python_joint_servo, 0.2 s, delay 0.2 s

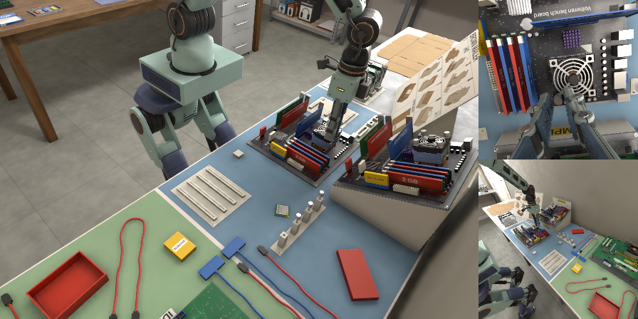R joints 1 29 15 105 -10 48 10, 503 88 96, 0 0 -100, -14 99 0, 18. Torso joints 312. Base. Camera 771 -612 630, -47 55 -69, 73 68 5
arm.servo_j([0.025, 0.504, 0.262, 1.825, -0.170, 0.830, 0.177])
arm.gripper.move(0.018)
torso.move(0.312)
base.move(0.000, 0.000, 0.000)

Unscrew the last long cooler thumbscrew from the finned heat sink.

arm.servo_j([-0.159, 0.491, 0.030, 1.825, -0.023, 0.820, 1.017])
